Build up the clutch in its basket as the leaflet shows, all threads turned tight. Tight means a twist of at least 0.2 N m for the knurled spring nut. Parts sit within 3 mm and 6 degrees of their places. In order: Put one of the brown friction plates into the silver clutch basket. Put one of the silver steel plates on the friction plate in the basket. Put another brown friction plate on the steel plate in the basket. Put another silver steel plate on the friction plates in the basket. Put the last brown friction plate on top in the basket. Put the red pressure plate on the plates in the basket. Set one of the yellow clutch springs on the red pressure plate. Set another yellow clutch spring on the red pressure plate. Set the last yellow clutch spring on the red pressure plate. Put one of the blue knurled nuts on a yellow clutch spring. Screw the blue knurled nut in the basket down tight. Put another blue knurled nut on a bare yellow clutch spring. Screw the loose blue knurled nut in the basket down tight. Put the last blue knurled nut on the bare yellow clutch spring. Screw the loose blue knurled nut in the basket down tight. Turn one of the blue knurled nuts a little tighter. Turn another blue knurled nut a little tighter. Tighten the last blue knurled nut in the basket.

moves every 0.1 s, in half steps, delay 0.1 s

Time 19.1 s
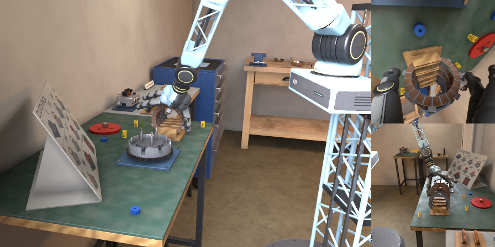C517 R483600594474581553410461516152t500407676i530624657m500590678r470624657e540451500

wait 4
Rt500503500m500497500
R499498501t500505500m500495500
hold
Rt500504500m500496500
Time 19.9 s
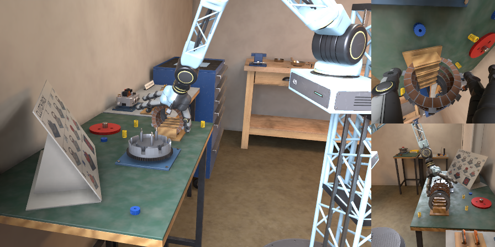C517 R483599594474581552410461516151t500411676i530624657m500586678r470624657e540451501

Rt500504500m500496500
Rt500504500m500496500
Rt500504501i500499502m500493502r500499502
Rt500509504i500496504m500483505r500496504
Rt500515505i500493506m500474506r500493506
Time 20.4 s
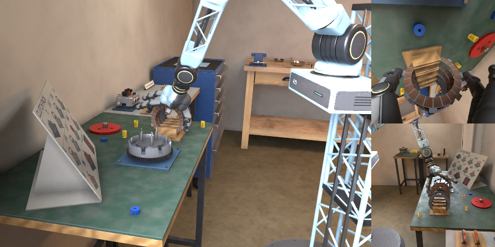C517 R483599594474581552410461516145t500414676i530624657m500583678r470624657e540451501

Ri500493506m500476505r500493506
R500498500t500517504i500492506m500475504r500492506
R500494500i500492506r500492506
R500490500i500492506r500492506
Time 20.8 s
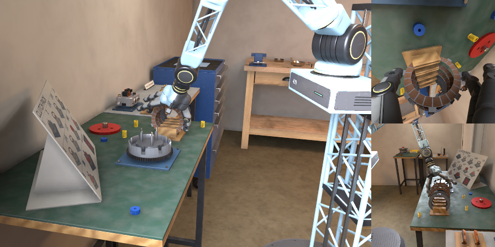C517 R483599594474581552410461516143t500415677i530615665m500582679r470615665e541450501

R500488500t500515503i500492505r500492505
R500486500i500492505r500492505
R500490500i500492505r500492505
Ri500492504r500492504
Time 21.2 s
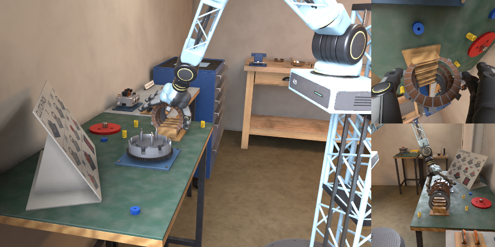C517 R483597594474581552410461516143t500415677i530606671m500582679r470606671e542449501

hold
hold
Ri500496502r500496502
hold
R500498500
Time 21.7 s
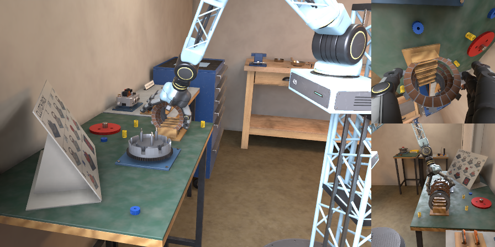C517 R483596594474581552410461516143t500415676i530597675m500581679r470597675e542449501

R500476500
R500442500
R500414492498508509500
R497406479491520522500
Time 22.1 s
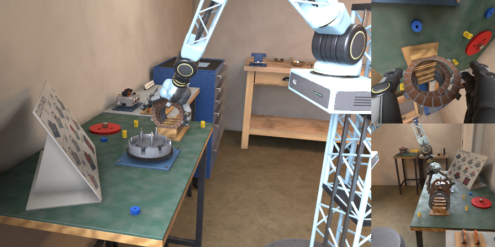C517 R483589594474581552410460517143t500415676i530595676m500581679r470595676e548441500

R493420456482530541500
R489442437475538555500
R486466420468540563500
R484482410463538566500
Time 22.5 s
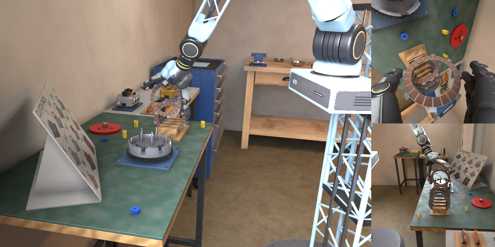C517 R481574584460578548433440543143t500415676i530595676m500581679r470595676e562430499

R482494409458534565500
R482500409455530562500
R482510409450526560500
R482518409447522557500
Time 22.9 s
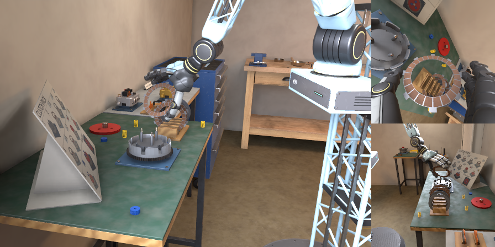C517 R477572565438568539477436573143t500415676i530595676m500581679r470595676e563422510

R483526417444520554500e443522546
R484536424442518550500e432544525
R488546436443518543500e422558519
R492552455444516536500e418566520
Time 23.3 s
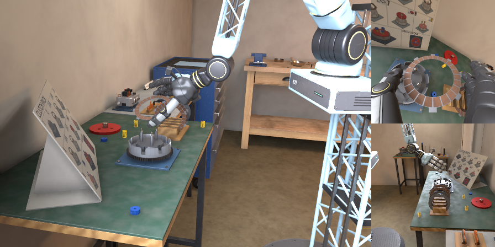C517 R474578548420554527509467594143t500415676i530595676m500581679r470595676e551429516

R494554473453512528500
R498554487468508517500
R498542496482504508500
R500522500t500516504i500499500m500476504r500499500
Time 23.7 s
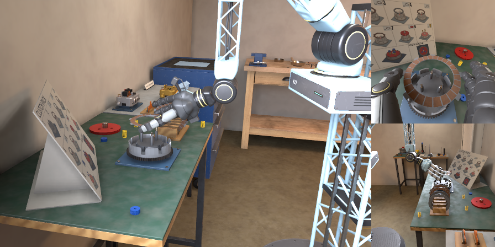C517 R473588543414546521522497598143t500415676i530595676m500581679r470595676e538442519

hold
hold
hold
R500504500
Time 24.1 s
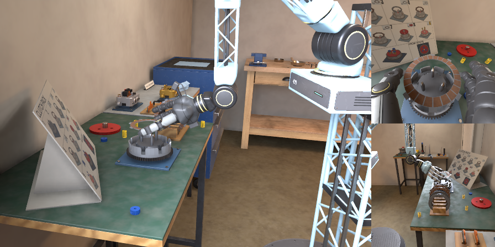C517 R473590543413546520522499598143t500415676i530594676m500581679r470594676e537442519

R500508500
R500512500
R500512500501500501500
R503512500
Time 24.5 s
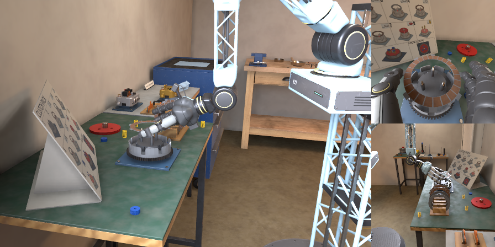C517 R473592543413546520522499598143t500415676i530594676m500581679r470594676e536445518

R503512500
R500512500
R499512501
R500512500
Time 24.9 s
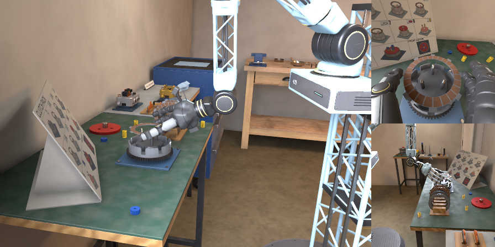C517 R473594543413545520522499598143t500415676i530594676m500581679r470594676e534447518

R501512501
R501510501
R500512500
R500512500
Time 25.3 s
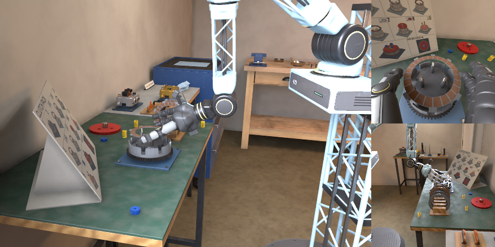C517 R473597543413545520522499598143t500415676i530594676m500581679r470594676e532450517

R500512500
R501512501
R501512501
R500510500
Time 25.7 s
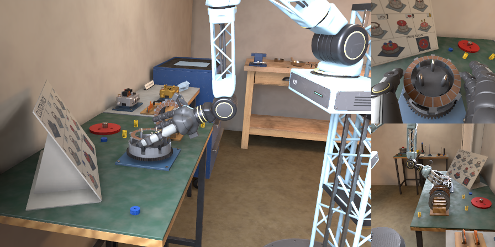C517 R473599543413545520522499598143t500415676i530594676m500581679r470594676e531453517

R499510499
R500512500e495512490
R500512500
R500512500
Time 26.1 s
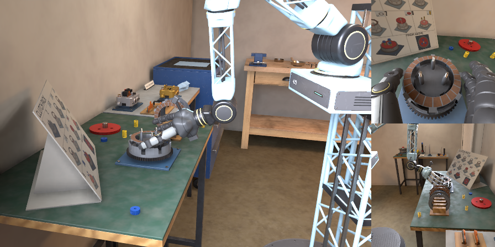C517 R473602543413546520521499598143t500415676i530594676m500581679r470594676e529455516

R500510500
R501512501
R501512501
R501512501
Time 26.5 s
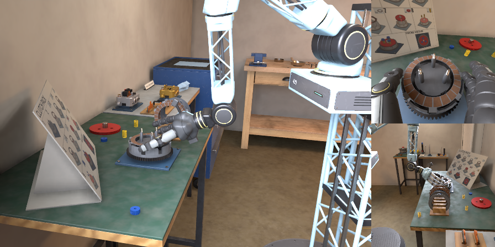C517 R473604543413545520522499598143t500415676i530594676m500581679r470594676e528458515

R500512500
hold
R500496500
hold
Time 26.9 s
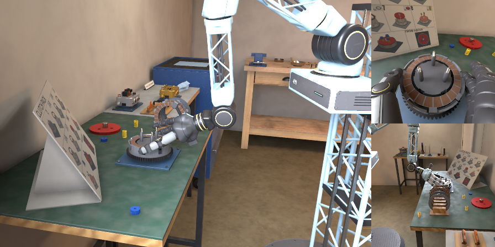C517 R473605543413545520521498598143t500415676i530594676m500582679r470594676e528459515

hold
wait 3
Rt500509503m500487503
Rt500501500m500499500
Rt500499500m500501500
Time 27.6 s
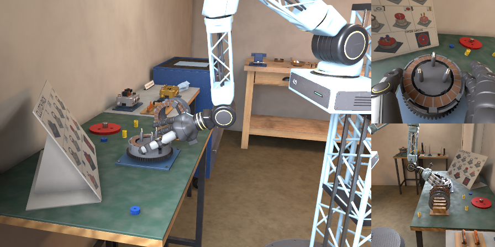C517 R473605543413545520521499598144t500415676i530594676m500582679r470594676e528458515

hold
Rt500499501m500500501
Rm500500501
Rt500496501m500504501
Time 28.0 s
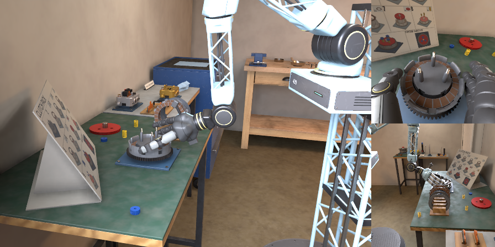C517 R473605543413545520522499598148t500413676i530594676m500584679r470594676e528458515

Rt500495500i500515492m500505500r500515492
Ri500520489m500504499r500520489
Ri500522487r500522487
Ri500516488r500516488
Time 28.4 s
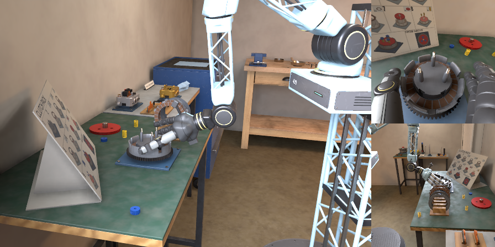C517 R473605543413545520522499598152t500407676i530610668m500589679r470610668e528458515

Ri500510492r500510492
Ri500505496m500501500r500505496
Ri500503497r500503497
Ri500505496r500505496
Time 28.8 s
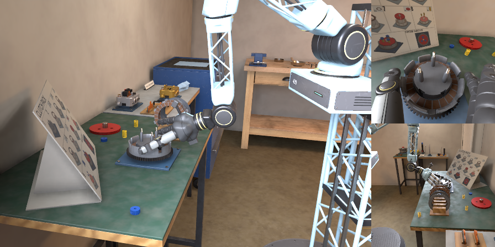C517 R473605543413545520522499598152t500407676i530621660m500590678r470621660e528458515

R507486498
R520458496497500500500
R525428499492502500500e546424506
R522412506484506499500e558402522
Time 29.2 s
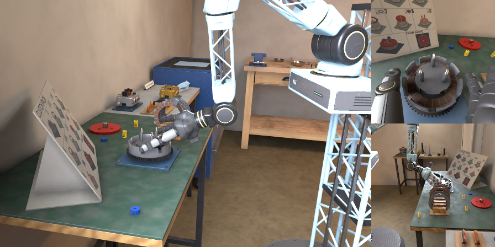C517 R475599543413546519522500598152t500408676i530624657m500591678r470624657e532450516

R512408511477508498500e564394546
R503412527473508497500e564392576
R497414540471506496500e568398592
R491418549470508495500e570404602
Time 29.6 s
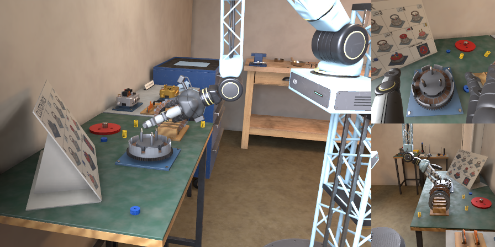C517 R477581546415550516527516595152t500408676i530624657m500591678r470624657e546429530

R486426557467508492500e571414606
R483434568467508492500
R484446572467506492500
R487456569470506492500
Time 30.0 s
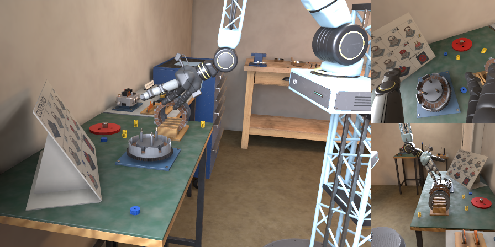C517 R474566558418556509534535587152t500408676i530624657m500591678r470624657e560413551

R490464566473506492500
R491472561477506490500
R495480560478506491500
R495486557478506491500
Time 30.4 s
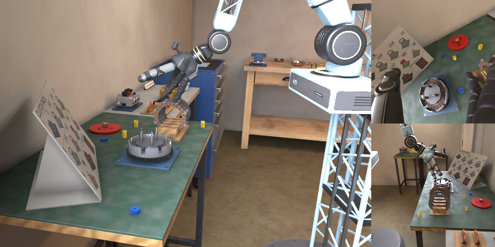C517 R473560571422562501540549577152t500408676i530624657m500591678r470624657e568408566

R496488555478506491500
R499490555480506490500
R502494552481504491500
R504496549483504492500e522500554
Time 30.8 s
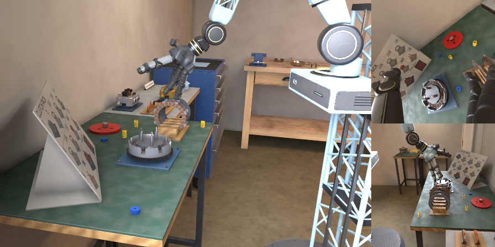C517 R472557583426567495547557567152t500408676i530624657m500591678r470624657e574407579

R503496548484504491500
R504498541484504491500
R503500535487504494500
R506502527491504495500
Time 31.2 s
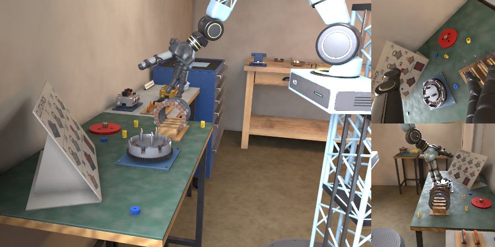C517 R473557592429570490553562559152t500408676i530624657m500591678r470624657e578407589

R504504520493502496500e512504538
R504504517493502496500e517508553
R505504521493502496500e523510564
R505502521493502496500e528514568
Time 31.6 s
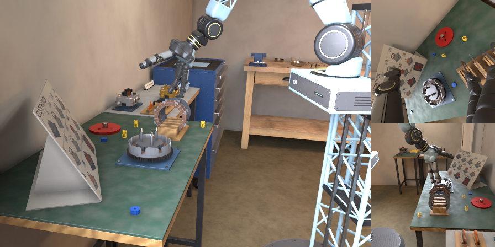C517 R474558596431572488556563554152t500408676i530624657m500591678r470624657e581409599

R505502518493502496500e531516570
R504502520493504496500e534520573
R504502522493504496500e534522573
R505502521493502496500e534526573
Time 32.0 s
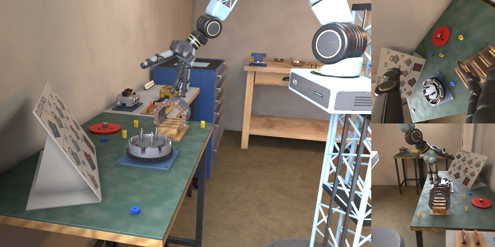C517 R475558600433573486559564549152t500408676i530624657m500591678r470624657e588412613

R507504522491502495500e537532581
R509508526490504494500e546542592
R510510531488504492500e551552599
R512510532488504492500
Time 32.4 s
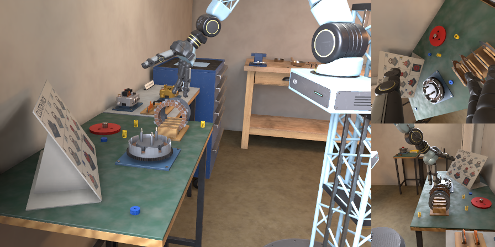C517 R476559605436575483563564544152t500408676i530624657m500591678r470624657e596420630

R512508532488504495500
R513508530488506495500e548556578
R515512535487506491500e548560575
R525522547481510486500e556574582
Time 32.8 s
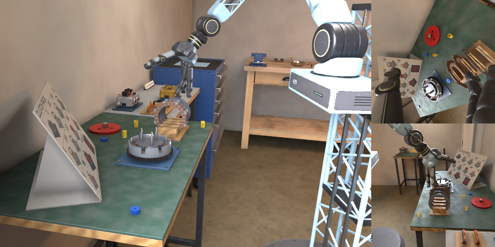C517 R479561612439577479568564536152t500408676i530624657m500591678r470624657e607431647

R536532562473514482500e563582583
R546544568472516478500e552576568
R549556565469518475500e534560549
R548566554469522472500e509540529
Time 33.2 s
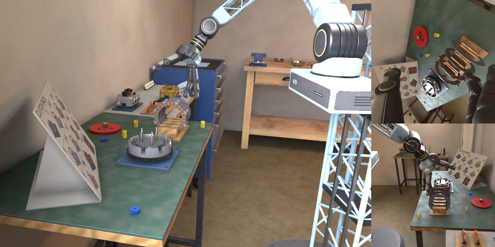C517 R487568624448580471579558518152t500408676i530624657m500591678r470624657e617446660

R545574543470524471500e487528518
R530574524474524472500e470526513
R513570506479522476500e455524508
R498558493486516482500e445514499
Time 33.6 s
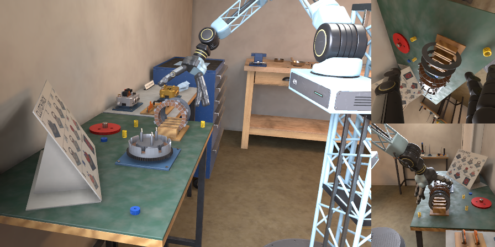C517 R495583631458582461590543492152t500408676i530624657m500591678r470624657e612453664

R489546485492510491500e446508495
R488530487e464506495
R494512495501502499500e484502497
Re497498497
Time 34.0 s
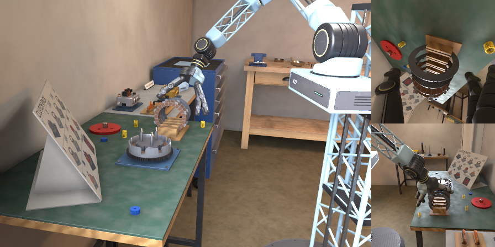C517 R493592629460582459592537484152t500408676i530624657m500591678r470624657e605455664

hold
Rm500499500
R498504509498500496500t500504500m500496500
R496508523497500489500t500505500m500495500
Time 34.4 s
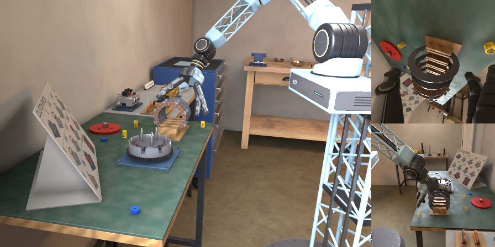C517 R493592629461583460592536484152t500408676i530624657m500590678r470624657e605455663

R492514533496500480500
R491518535494500473500m500499500
R490524520496500475500t500503501i500498501m500493502r500498501e425500476
R490528505496500480500t500500499i500500499m500499499r500500499e432502477
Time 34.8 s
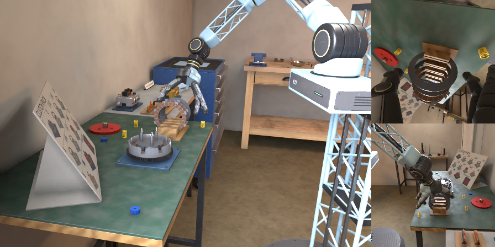C517 R492595636473586456596522483149t500413677i530624657m500585679r470624657e594456661

R491526492t500502500i500501500m500496501r500501500
R494524489t500498499i500502499m500503499r500502499
R498514493501500499500t500500499
Rm500502499
